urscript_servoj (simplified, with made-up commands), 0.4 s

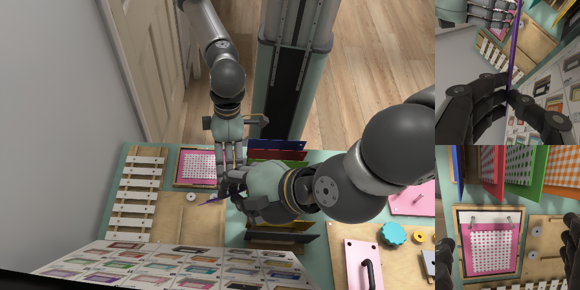R joints -16 13 -30 118 10 -88 3, 354 -107 93, 17 4 -99, 93 33 17, 126, tips 0 -75 145, 23 74 146, 0 74 147, -23 74 146. L joints 85 21 -100 77 -54 28 13, 548 -42 284, -22 -57 -79, 68 49 -54, 0, tips 0 7 144, 23 -6 146, 0 -7 146, -23 -7 146. Torso joints 913. Base. Camera 793 0 783, -55 -17 -82, -26 96 -2
right: servoj([-0.2803, 0.2213, -0.5178, 2.0592, 0.1694, -1.5387, 0.0481])
right: rq_move(0)
right: set_thumb([0.000, -0.075, 0.145])
right: set_index([0.023, 0.074, 0.146])
right: set_middle([0.000, 0.074, 0.147])
right: set_ring([-0.023, 0.074, 0.146])
left: servoj([1.4761, 0.3605, -1.7448, 1.3373, -0.9406, 0.4862, 0.2338])
left: rq_move(255)
left: set_thumb([0.000, 0.007, 0.144])
left: set_index([0.023, -0.006, 0.146])
left: set_middle([0.000, -0.007, 0.146])
left: set_ring([-0.023, -0.007, 0.146])
set_torso([0.913])
set_base([0.000, 0.000, 0.0000])

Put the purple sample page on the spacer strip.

right: servoj([-0.4319, 0.2957, -0.3480, 2.2167, -0.1542, -1.1098, -0.1557])
left: servoj([1.4600, 0.3525, -1.7434, 1.3210, -0.9296, 0.4958, 0.2277])
left: set_thumb([0.000, -0.007, 0.137])
left: set_index([0.023, 0.004, 0.142])
left: set_middle([0.000, 0.000, 0.143])
left: set_ring([-0.023, 0.001, 0.142])
